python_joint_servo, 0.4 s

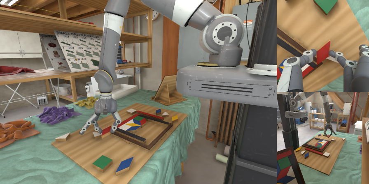R joints -16 51 -1 115 10 13 -39, 520 125 882, 5 4 -100, 78 62 6, 39, tips 0 -32 176, 30 116 164, 0 30 178, -30 113 167. Torso joints 932. Base. Camera 37 599 1259, 50 -83 -26, -86 -51 -2
arm.servo_j([-0.272, 0.893, -0.025, 2.000, 0.169, 0.229, -0.689])
arm.gripper.move(0.039)
arm.move_thumb(0.000, -0.032, 0.176)
arm.move_index(0.030, 0.116, 0.164)
arm.move_middle(0.000, 0.030, 0.178)
arm.move_ring(-0.030, 0.113, 0.167)
torso.move(0.932)
base.move(0.000, 0.000, 0.000)

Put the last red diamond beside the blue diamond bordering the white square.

arm.servo_j([-0.084, 0.843, 0.025, 2.198, 0.135, 0.073, -0.755])
arm.gripper.move(0.024)
arm.move_thumb(0.000, -0.030, 0.176)
arm.move_middle(0.000, 0.028, 0.177)
arm.move_ring(-0.030, 0.119, 0.162)
